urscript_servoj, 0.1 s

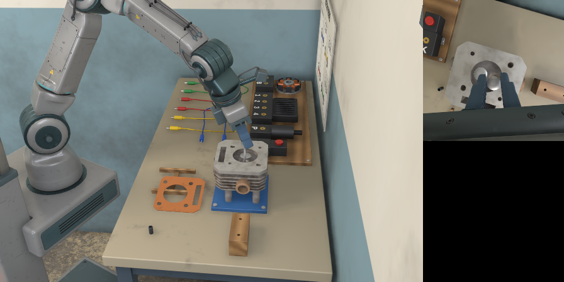R joints 31 25 -59 100 42 58 118, 232 -509 1013, 25 -23 -94, -68 -73 0, 20. Torso joints 434. Base. Camera -614 -989 1619, 70 48 -53, 55 -84 -3
servoj([0.5417, 0.4399, -1.0245, 1.7369, 0.7287, 1.0096, 2.0631])
rq_move(209)
set_torso([0.434])
set_base([0.000, 0.000, 0.0000])

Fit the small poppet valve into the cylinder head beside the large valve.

servoj([0.5520, 0.4524, -1.0058, 1.7701, 0.7541, 0.9710, 2.0350])
rq_move(254)
set_base([0.000, 0.000, 0.0001])
